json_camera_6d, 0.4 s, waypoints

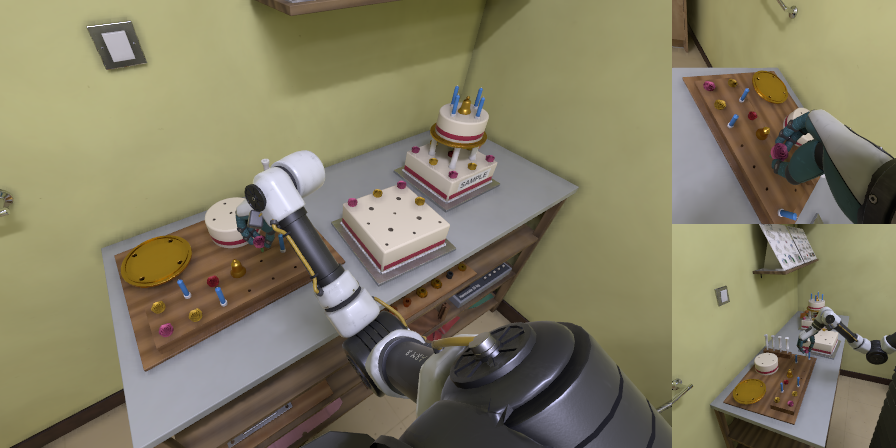R -165 34 709, -1 72 70, -89 -32 32, 19, tips 15 29 124, 24 64 125, 6 62 125, -10 40 58, -22 41 52. Base. Head -41 44. Camera 717, 0 -72 -70
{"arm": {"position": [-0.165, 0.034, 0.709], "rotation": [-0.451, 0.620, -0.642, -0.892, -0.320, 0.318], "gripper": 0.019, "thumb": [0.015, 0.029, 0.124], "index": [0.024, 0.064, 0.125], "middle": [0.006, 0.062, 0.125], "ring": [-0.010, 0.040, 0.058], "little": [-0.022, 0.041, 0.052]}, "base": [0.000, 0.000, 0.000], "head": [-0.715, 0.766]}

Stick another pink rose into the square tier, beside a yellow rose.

{"arm": {"position": [-0.104, -0.003, 0.705], "rotation": [-0.706, 0.489, -0.512, -0.708, -0.494, 0.505], "gripper": 0.004, "thumb": [0.016, 0.044, 0.120], "index": [0.023, 0.056, 0.123], "middle": [0.005, 0.054, 0.122], "ring": [-0.010, 0.042, 0.056], "little": [-0.021, 0.042, 0.051]}, "base": [0.000, 0.000, 0.000], "head": [-0.714, 0.766]}
